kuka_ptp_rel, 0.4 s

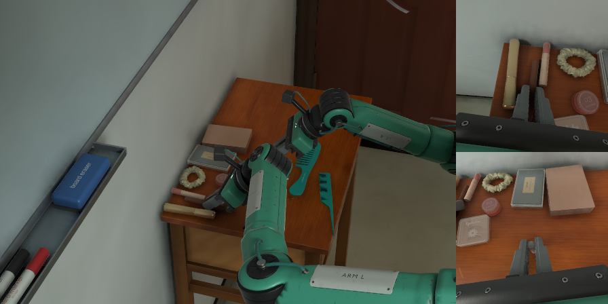R joints 11 39 -7 121 -146 77 15, 597 -340 36, 69 11 -71, 17 -98 1, 11. L joints 73 -3 -90 74 -150 76 81, 692 -159 15, 68 -5 -73, -7 -100 0, 10. Torso joints 537. Camera 243 1050 1191, 25 -74 -62, -95 -30 -2

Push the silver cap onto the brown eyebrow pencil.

R: PTP_REL {A1 2.14, A2 0.56, A3 0.14, A4 1.22, A5 1.22, A6 2.81, A7 0.87}
R: GRIP(0.0)
L: PTP_REL {A1 2.13, A2 0.16, A3 2.92, A4 1.52, A5 3.83, A6 2.99, A7 -1.24}
L: GRIP(0.0)
